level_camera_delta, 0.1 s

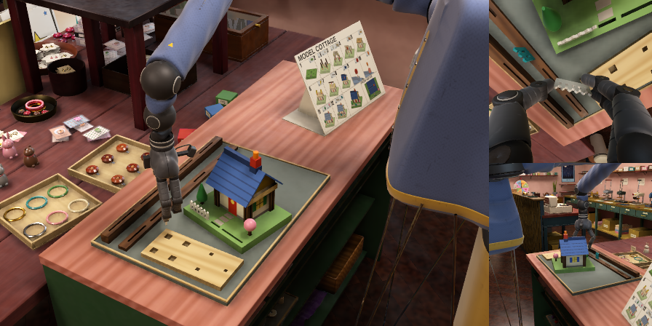R -203 1013 1298, -1 100 2, 33 2 -94, 56, tips 0 -40 176, 15 28 176, -15 49 178. Camera 1107, 0 57 82, 100 0 0

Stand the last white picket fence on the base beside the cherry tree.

R511498485500457499485t500513498i500500500m500478497
